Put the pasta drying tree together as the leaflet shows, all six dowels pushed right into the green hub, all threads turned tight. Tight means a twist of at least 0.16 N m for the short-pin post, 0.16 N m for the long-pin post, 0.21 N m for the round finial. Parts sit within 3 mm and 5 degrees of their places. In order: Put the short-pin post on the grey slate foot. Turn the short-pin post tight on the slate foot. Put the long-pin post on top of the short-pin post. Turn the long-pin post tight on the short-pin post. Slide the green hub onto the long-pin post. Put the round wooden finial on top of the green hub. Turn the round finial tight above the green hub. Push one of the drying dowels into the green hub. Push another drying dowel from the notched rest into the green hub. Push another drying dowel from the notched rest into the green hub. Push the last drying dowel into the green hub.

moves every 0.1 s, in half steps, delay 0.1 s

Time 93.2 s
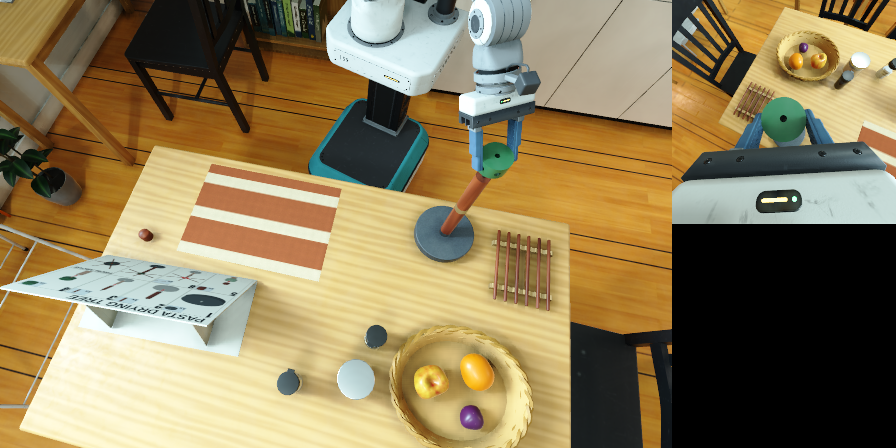C568 R573649339517579440404500472056e539564454

R500512500
R500512500
R500512500
R500512500
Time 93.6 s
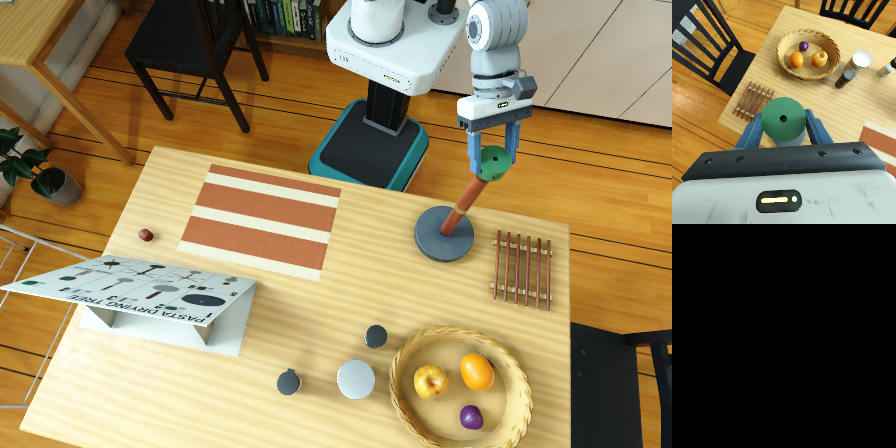C568 R573652339517579441404500472056e540564453

R500510502
R500510502
R500512500
R500512500
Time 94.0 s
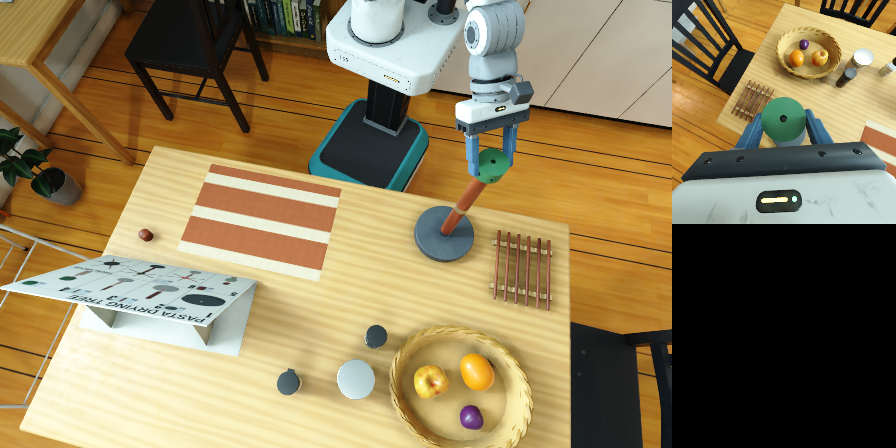C568 R573654339517579441404500472056e540564452

R500512500
R500510500
R500512500
R500512500
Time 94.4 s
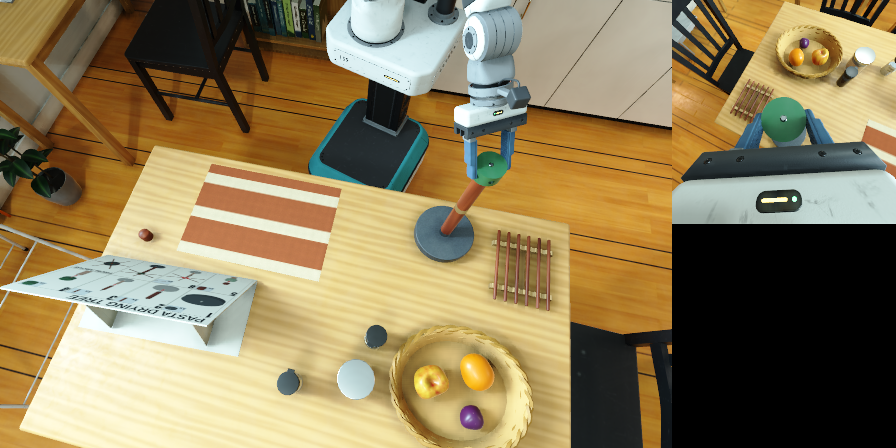C568 R573656339517579441404500472056e540565451

R500512502
R500512502
R500510500
R500508500
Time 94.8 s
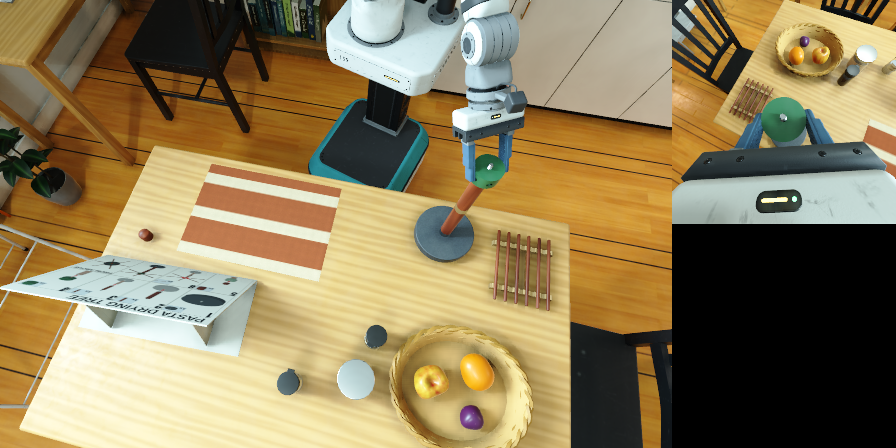C568 R573659339517578440404500472056e540565450

hold
hold
R500500498500500500500
hold
hold
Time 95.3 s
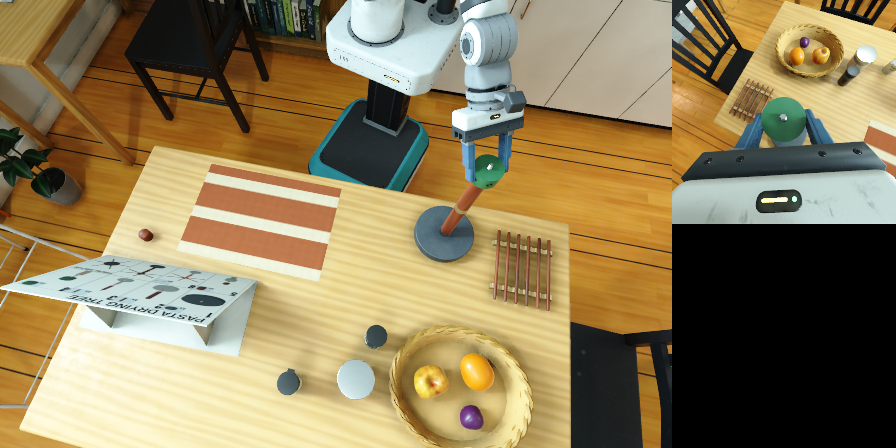C568 R573659339517578440404500473056e540565451

hold
R500500500500500500515
hold
hold
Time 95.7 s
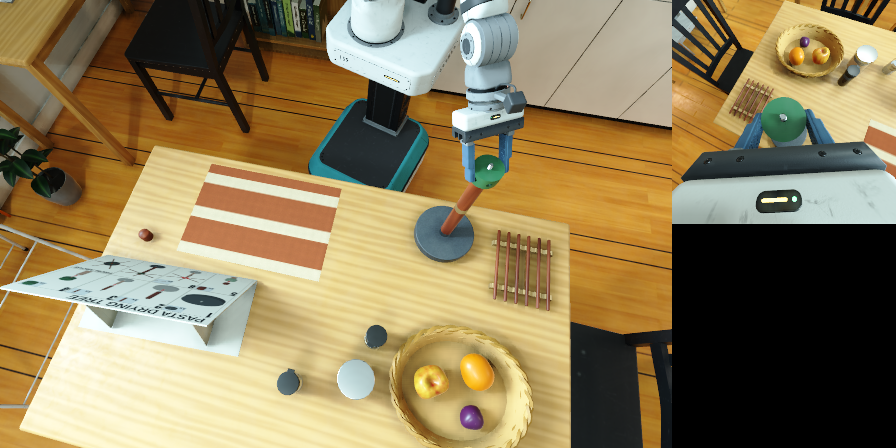C568 R573659339517578440404500473067e540565450

hold
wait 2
R500494502
R499484506502500500500
R493460511
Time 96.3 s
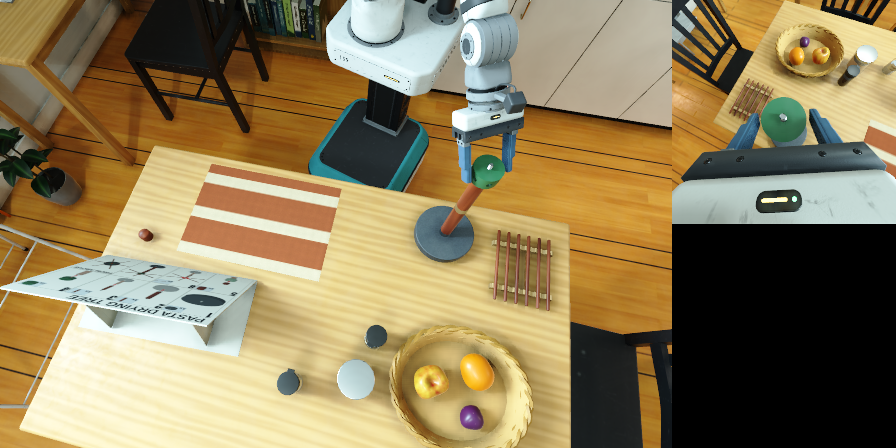C568 R573658339517578440404500473071e540565451

R483442508502502500478
R454446484504508501500
R427466455506514501500
R407490433506520501500
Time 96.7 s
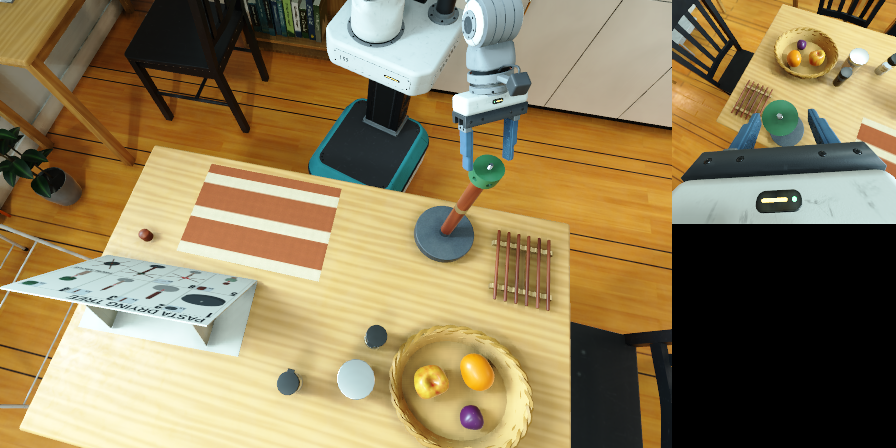C568 R567648338515580441403500476058e537564453

R402504432504520501500
R400514440502520500500
R397524443502520500500
R396532447500520500500
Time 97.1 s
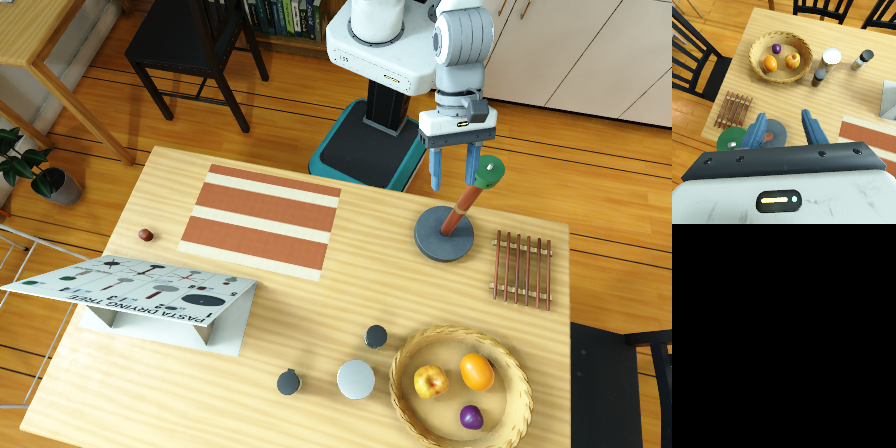C568 R548649325507581442401501489049e534567444

R395534451500520500500
R393534457498520501500
R392536460498518501500
R393538467498518501500
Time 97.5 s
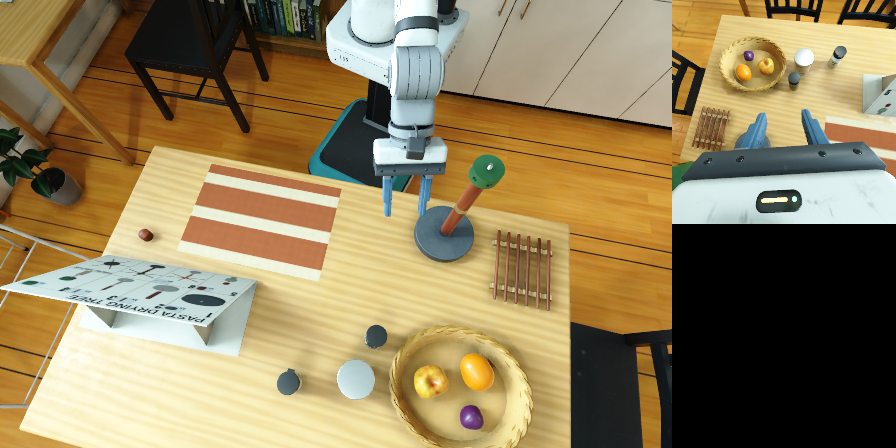C568 R527656316499581442400500502049e528572434

R392538471500518500500
R391540475500518502500
R390542478498518501500
R388542484498518501500
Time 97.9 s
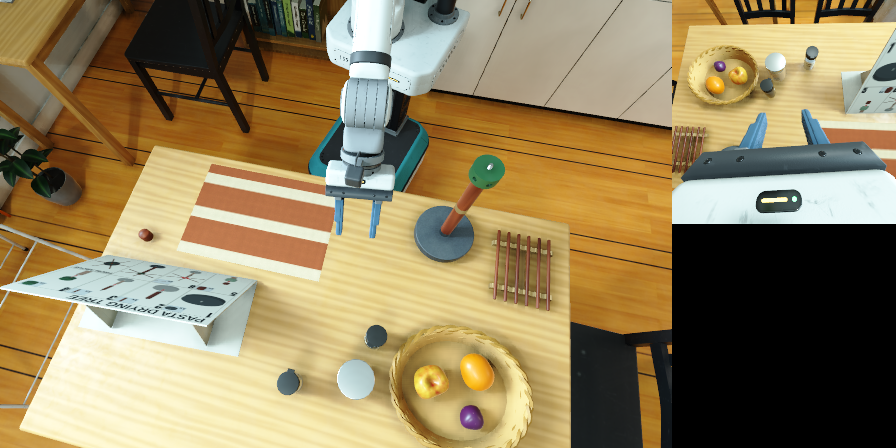C568 R505664310492581442401500514049e520578427

R389542489498518500500
R388544492498516501500
R389546497498516501500
R390546503498518501500
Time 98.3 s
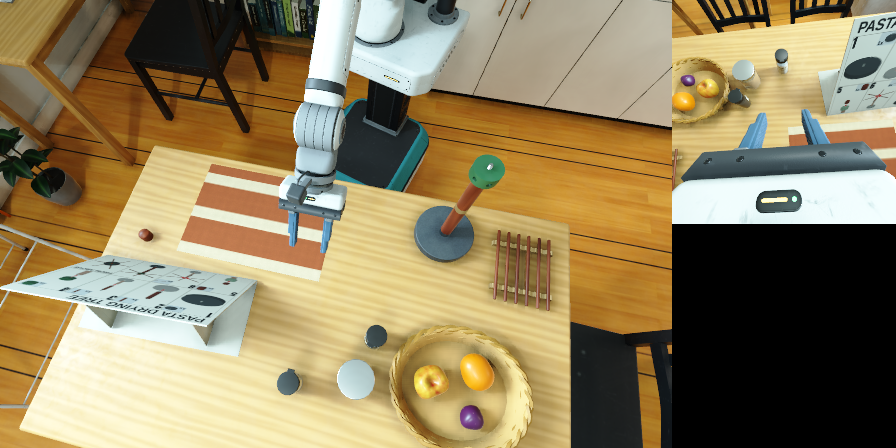C568 R482673308485580442403500526049e511584421

R391544506498518501500
R390548511498516501500
R389546513498516501500
R392548520498516501500
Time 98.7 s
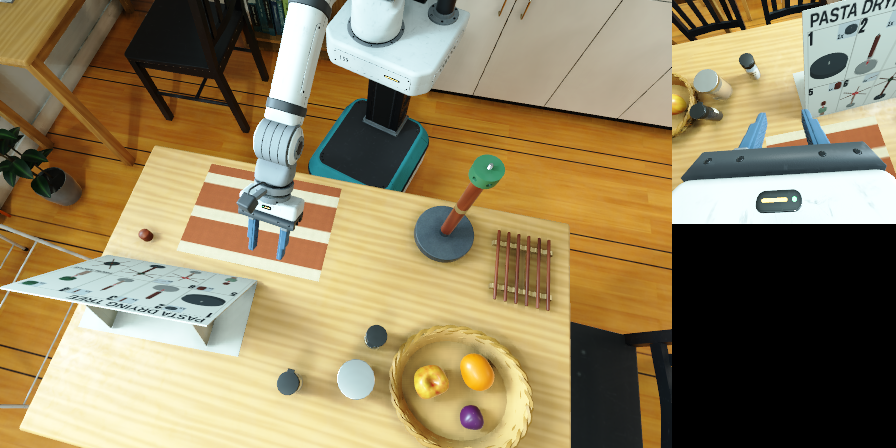C568 R460683309478579443407500537049e502591417

R393546523498516501500
R394548527500516502500
R395548531500518502500
R397548534498516501500
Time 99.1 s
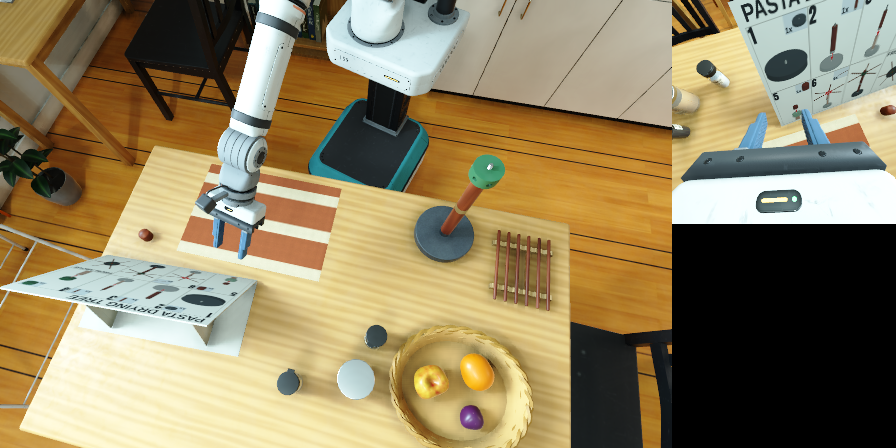C568 R439692314471579446412500547049e491598416

R400550539498516500500
R399550542498516501500
R402550545500516502500
R403548550500516502500
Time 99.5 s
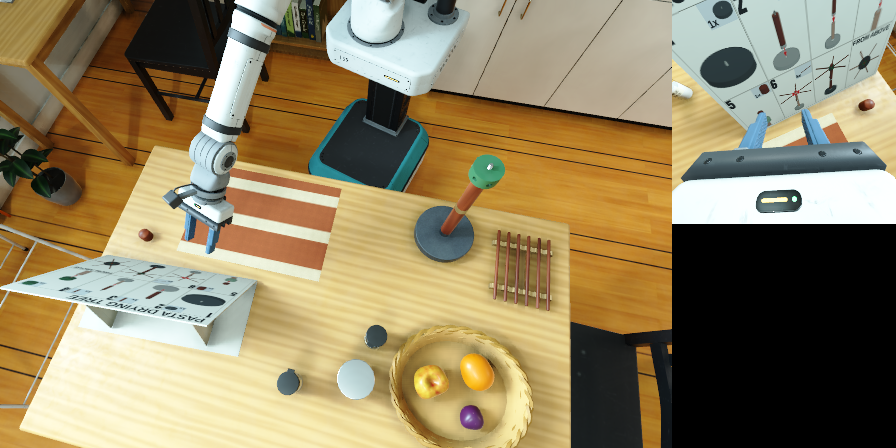C568 R419702322465578448417500556049e481605416

R404548552500516502500
R407552557498516501500
R409550559498516501500
R410550564498516501500
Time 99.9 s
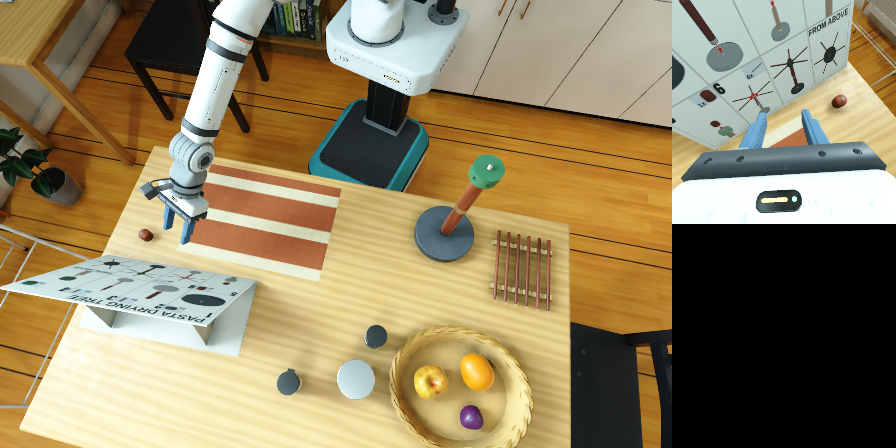C568 R400713333459577452424500565049e471613419

R414550565500516502500
R423548561500514502500
R431546553500512502500
R444542533500508502500
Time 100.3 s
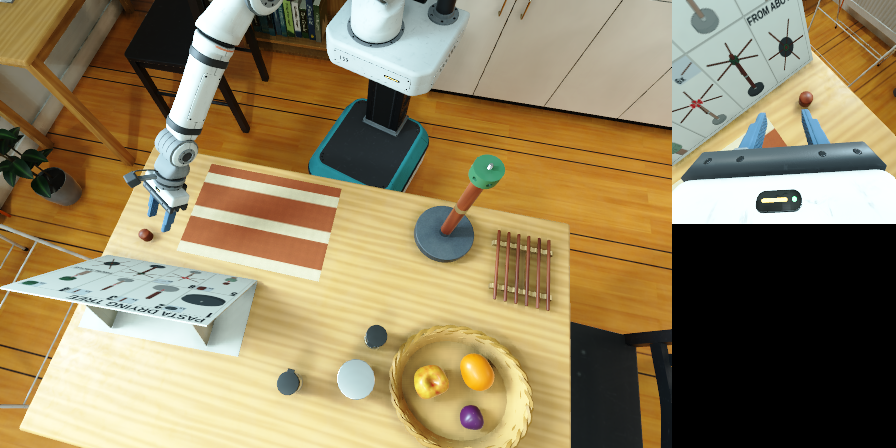C568 R384723345454577456431500572049e462621422

R457540516500506500500
R473530501
R484520496
hold
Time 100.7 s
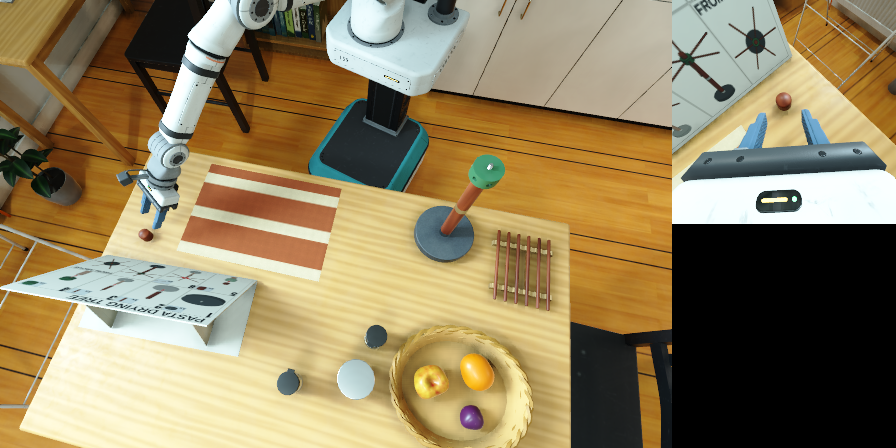C568 R376730348452577457434500575049e458628422

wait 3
R500500500
hold
hold
R495506495
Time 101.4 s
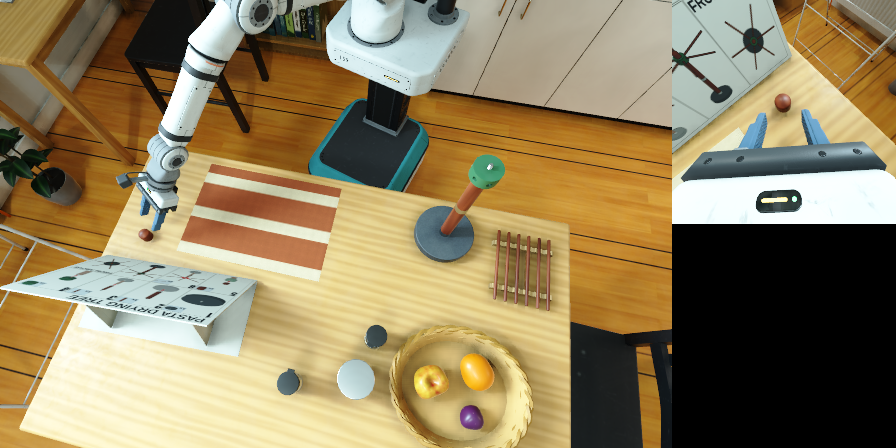C568 R375730347452577457434500575049e458629422

R490514489
R484526483
R479532478
R479536478
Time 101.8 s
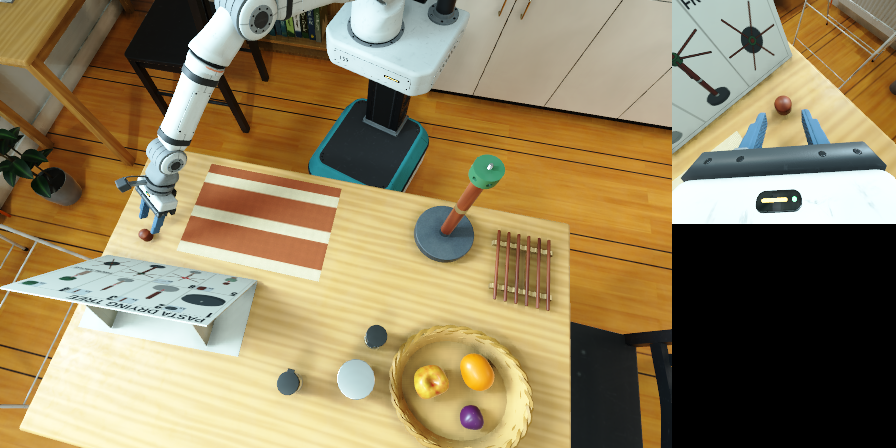C568 R373734345452577457434500575049e457636421

R480534481
R485524486
R490516491
R495508495
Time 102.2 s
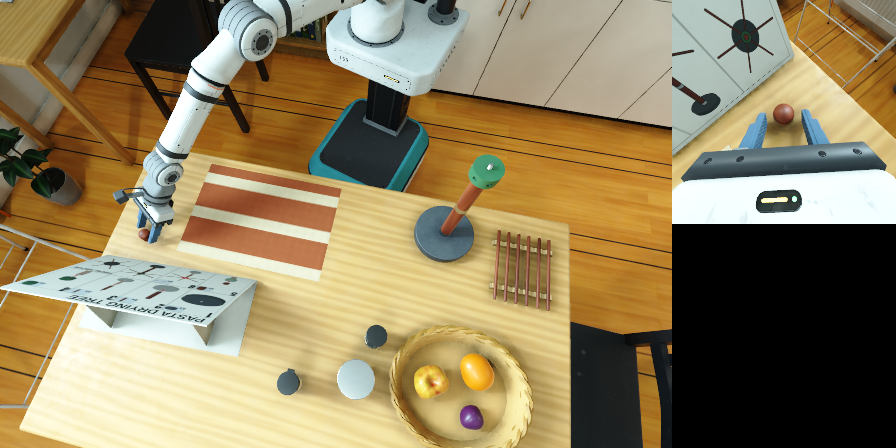C568 R369740341452577457434500575049e456646419

R498504500
hold
hold
hold
R500498500500500500460
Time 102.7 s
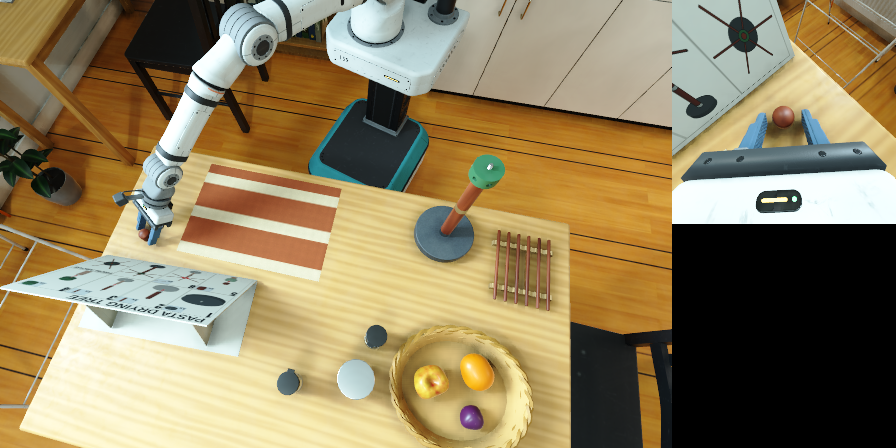C568 R369741341452577457434500575049e456647419

R500498500500500500460
R500500500500500500460
R500500500500500500460
R500500500500500500466
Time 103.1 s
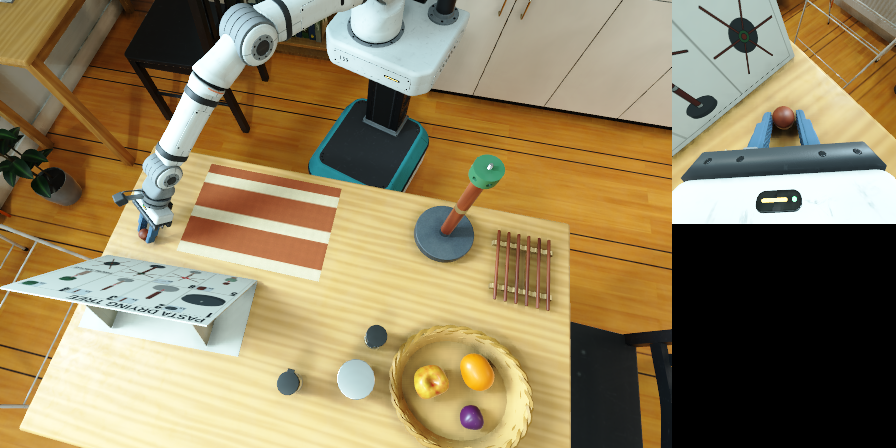C568 R369741341452577457434500575029e456647419

hold
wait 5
R502490500
R503476503
R507452504
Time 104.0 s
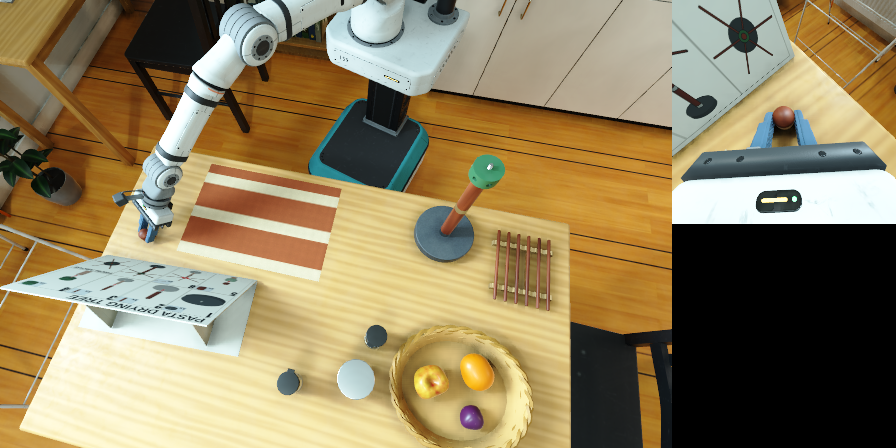C568 R369740341452577457434500575028e456645419

R514434501500498500500
R535426482500494500500
R557428461500490500500
R576436443500488500500
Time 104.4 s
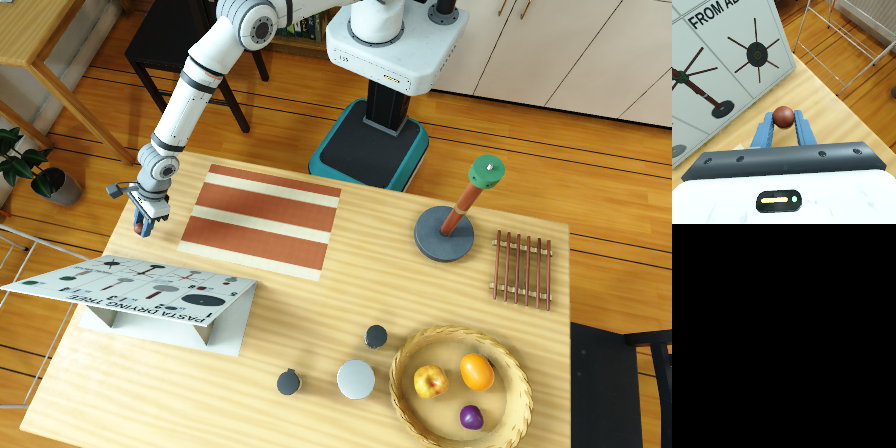C568 R374727339453576456432500573028e460632419

R582442436500486500500
R586448435500486500500
R588448438500486500500
R593448441500486500500
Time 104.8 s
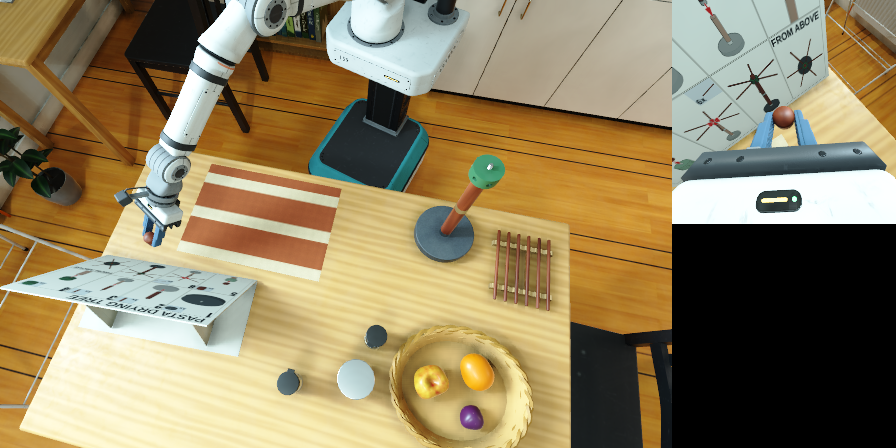C568 R390716327457576452425500566028e469622415

R595448443500484500500
R596448448500484500500
R597450450500484498500
R600450455500486498500
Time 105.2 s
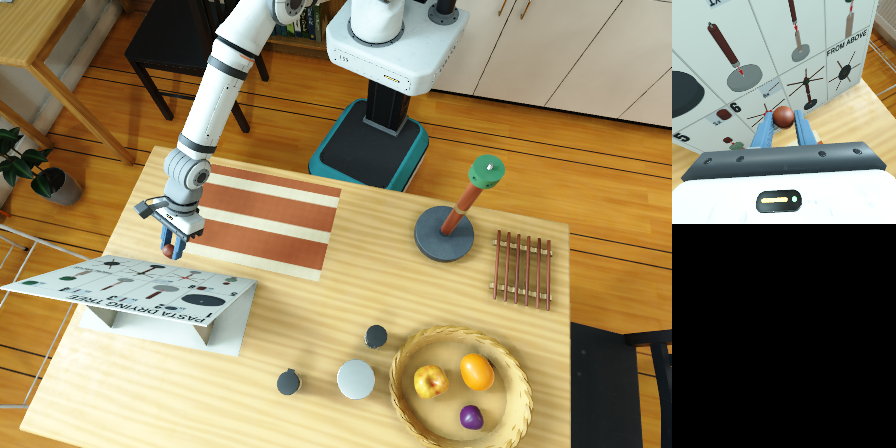C568 R409706316462576447419500558028e479614412

R601450458500486500500
R602450462500484500500
R603450466500484500500
R606452471500484498500
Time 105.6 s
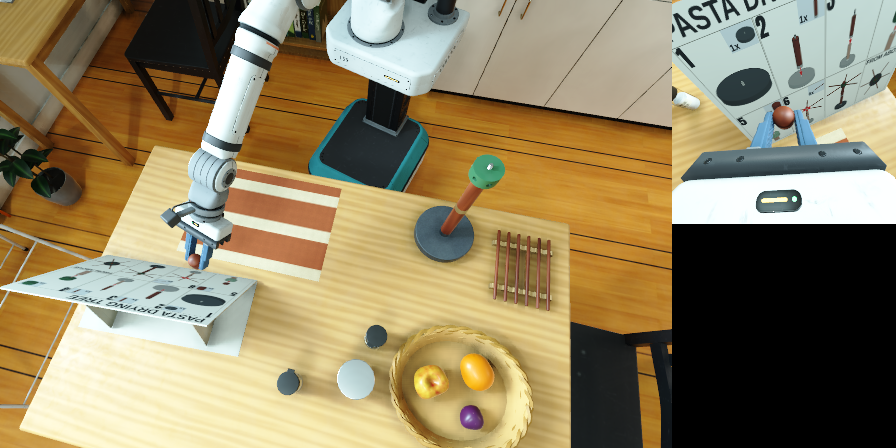C568 R429696307468576444413500550028e489605411

R608452474500484500500
R607452475500484500500
R608452480500486500500
R609452486500484498500
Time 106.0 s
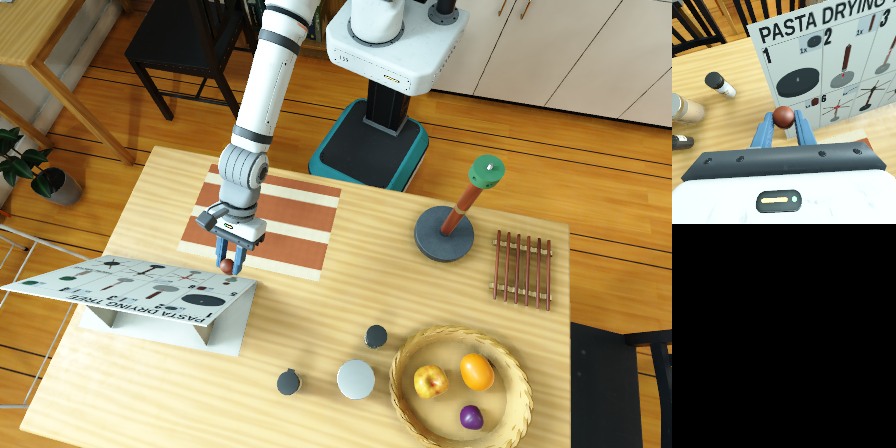C568 R450687302474576441408500540028e499597412

R612454491500484500500
R611454495500484500500
R613454495500484500500
R611454501500484498500
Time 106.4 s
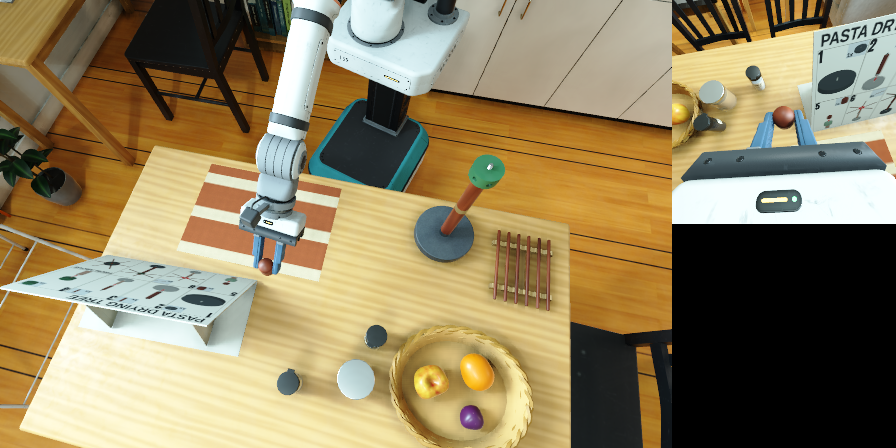C568 R472677300480576438405499530028e509589416

R612456506500484498500
R611456511500484500500
R612458514500484500500
R611458520500484500500
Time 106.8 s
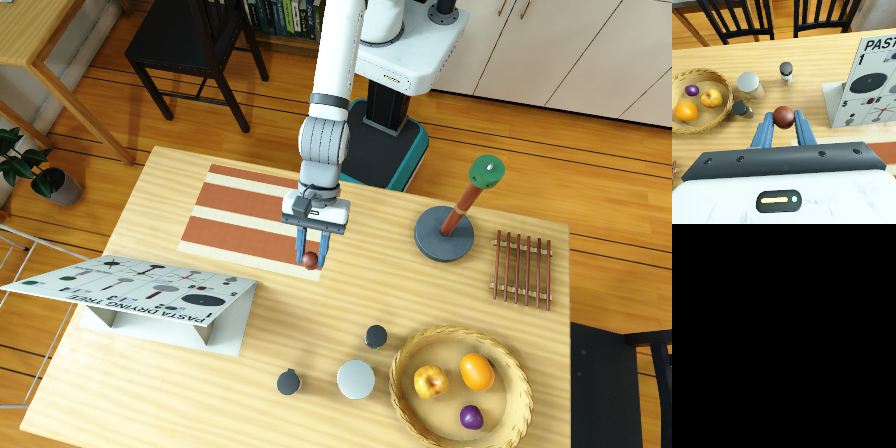C568 R495669301487576437402500519028e519582421

R610458524500482498500
R611458528500482500500
R610460532502482500500
R608460538502482500500
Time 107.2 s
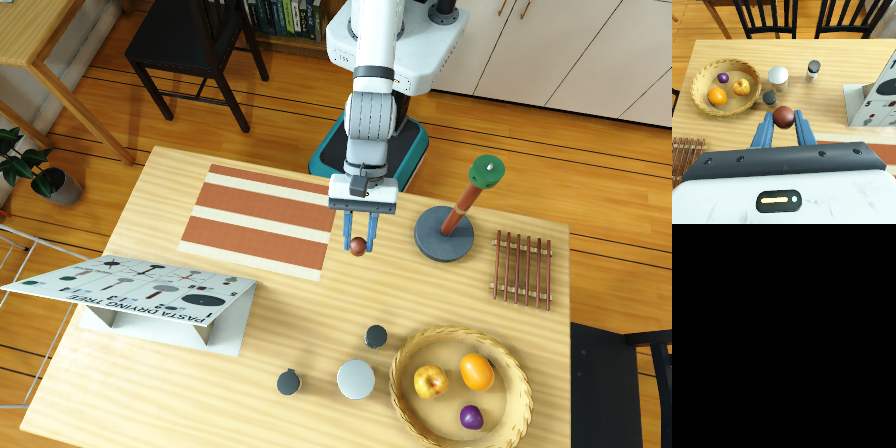C568 R517660306495576435400500508028e527576429

R605462541500482498500
R604462547500482498500
R603464551500482500500
R602464555500482500500
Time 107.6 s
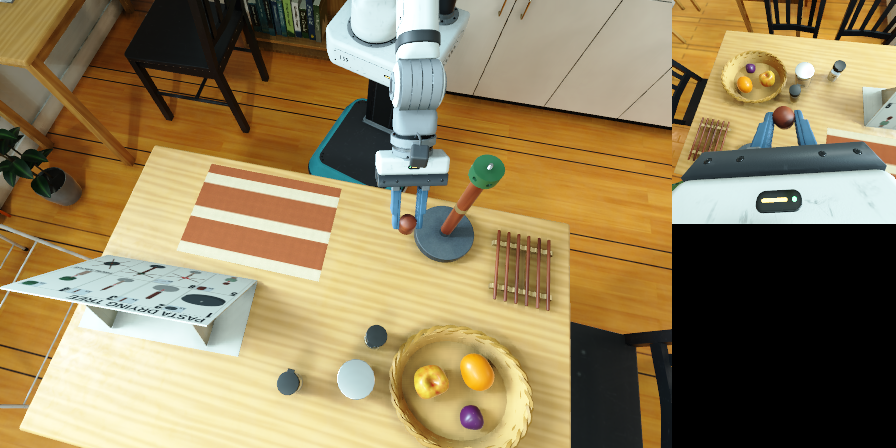C568 R538653314503577436400500496028e533570438

R598466560500482500500
R595466563500482498500
R593468567502482499500
R585470565502482500500
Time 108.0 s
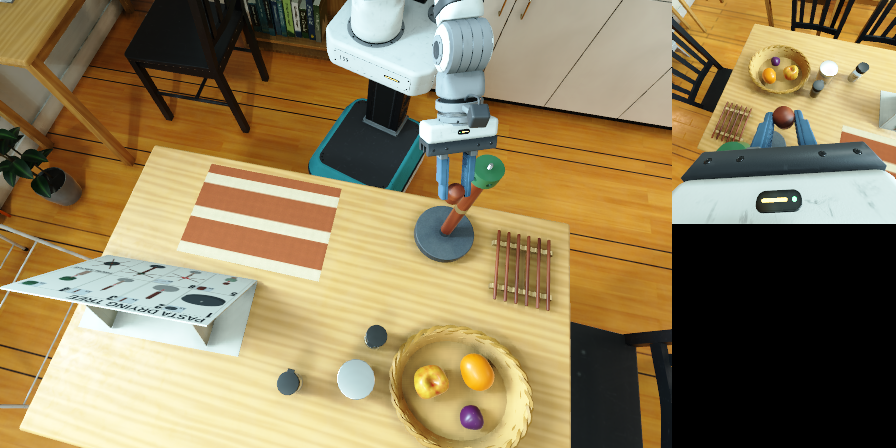C568 R558646326510576436401500484028e537565449

R573476562500484500500
R557492552500488500500
R540506539500490498500
R524514520
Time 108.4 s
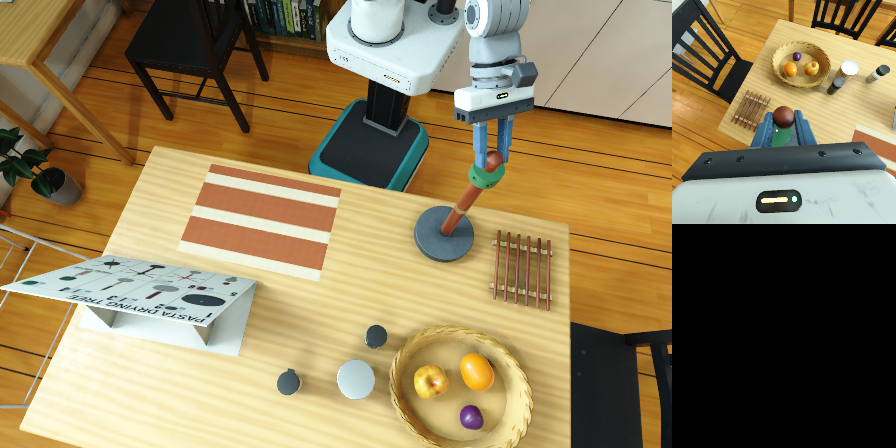C568 R571643338516577438403499474028e538563457

R508516508
R502512500
R500506500
hold
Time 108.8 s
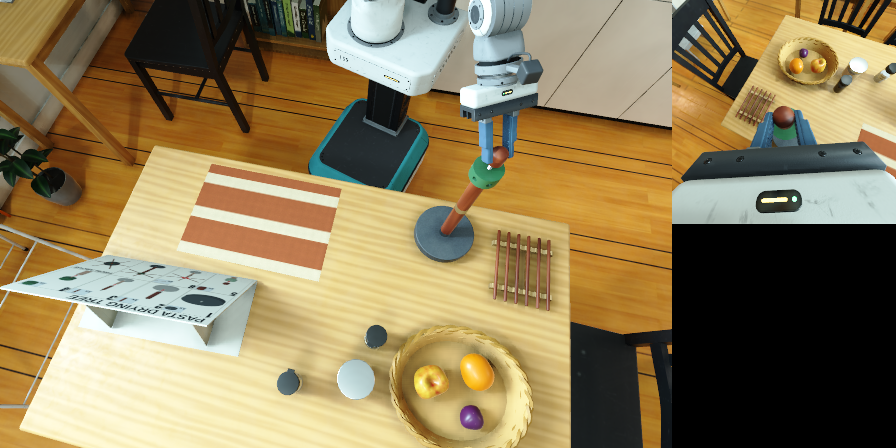C568 R573645339518577438404500472028e539563457

hold
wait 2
R500504500
R498510501
R498512501
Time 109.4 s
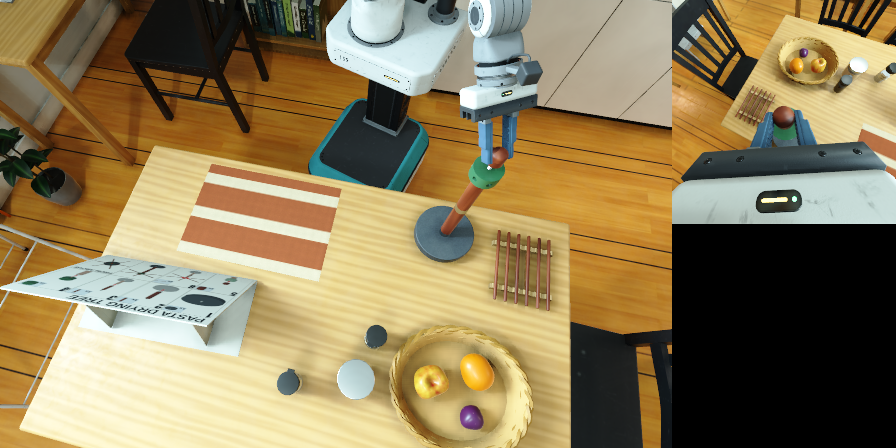C568 R573646339518577438404500472028e539563457

R498510501
R500506500
hold
hold
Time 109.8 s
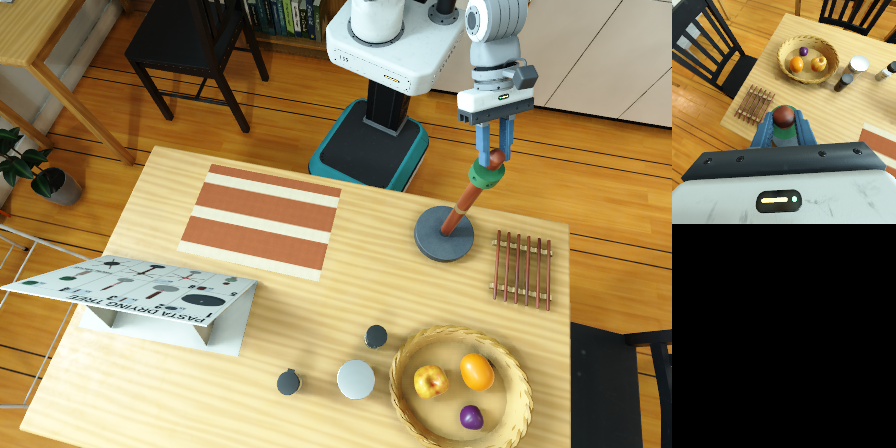C568 R573648339518577438404500472028e539563456

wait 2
R500504500
R500508502
R500510502
R500508500
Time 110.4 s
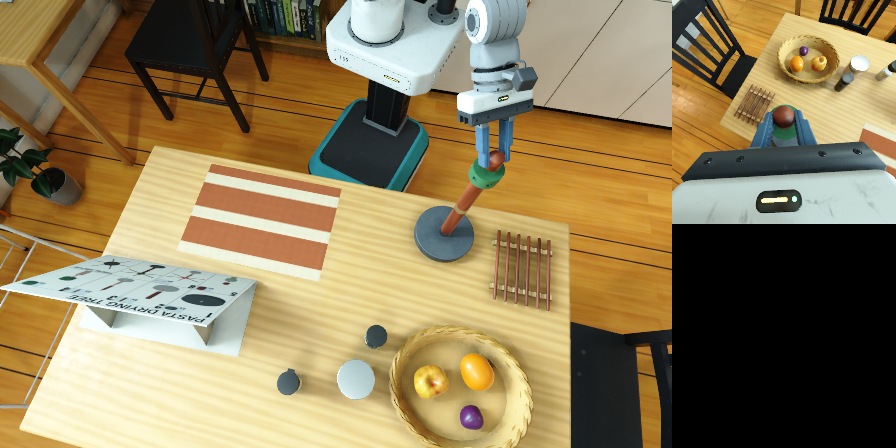C568 R573649339518577438404500472028e539563456

R500508500
R500508500
R500508502
R500508500
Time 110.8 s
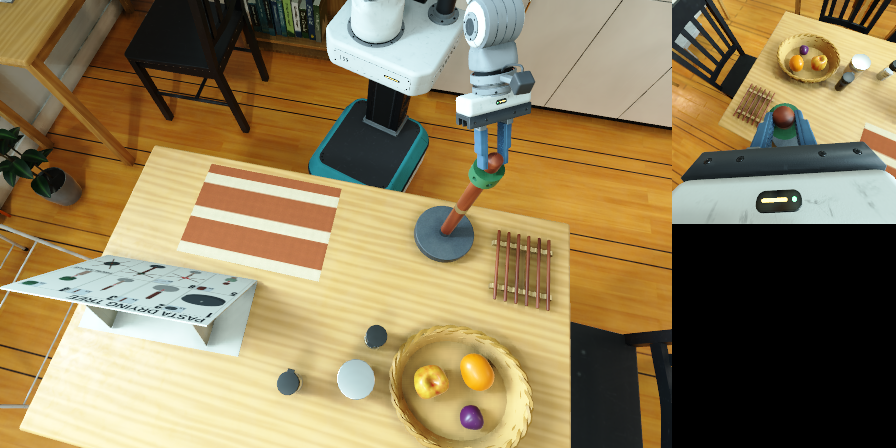C568 R573650339518577438404500472028e539563455

hold
hold
R500500500
hold
hold
